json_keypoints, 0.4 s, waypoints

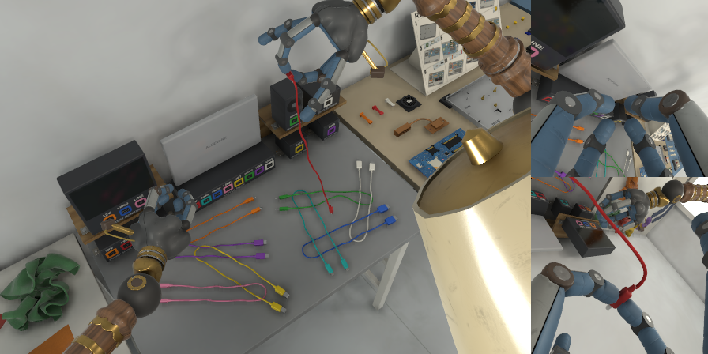R 673 -136 585, 22 81 -54, 10 53 84, 5, tips 0 -14 161, 116 0 177, 0 10 161, -116 0 177. L 750 140 297, 78 -58 -25, 38 11 92, 24, tips 0 22 179, 22 0 179, 0 -22 179, -22 0 179. Base. Camera 88 262 1184, 52 -30 -80, -55 -83 -5
{"right": {"points": [647.2, -233.6, 649.8, 672.0, -142.6, 574.5, 674.7, -129.3, 595.6], "thumb": [0.0, -14.4, 161.1], "index": [116.1, -0.2, 177.1], "middle": [0.0, 10.4, 161.2], "ring": [-115.7, -0.2, 176.6]}, "left": {"points": [657.4, 209.1, 326.7, 758.9, 142.0, 317.1, 742.0, 137.1, 276.2], "thumb": [0.0, 22.1, 179.3], "index": [22.1, 0.3, 179.1], "middle": [0.0, -21.9, 178.8], "ring": [-22.1, 0.3, 179.2]}, "base": [0.0, 0.0, 0.000]}

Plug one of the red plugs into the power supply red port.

{"right": {"points": [639.7, -207.5, 694.3, 664.7, -114.6, 621.9, 666.8, -104.1, 638.9], "thumb": [0.0, -5.0, 154.3], "index": [116.6, -0.2, 176.9], "middle": [0.0, -4.3, 149.5], "ring": [-116.2, -0.2, 176.8]}, "left": {"points": [657.1, 209.5, 326.2, 758.5, 142.2, 317.1, 741.8, 137.3, 276.2], "thumb": [0.0, 21.9, 178.5], "index": [22.4, 0.3, 179.3], "middle": [0.0, -23.1, 179.5], "ring": [-22.5, 0.3, 179.3]}, "base": [0.0, 0.1, 0.000]}
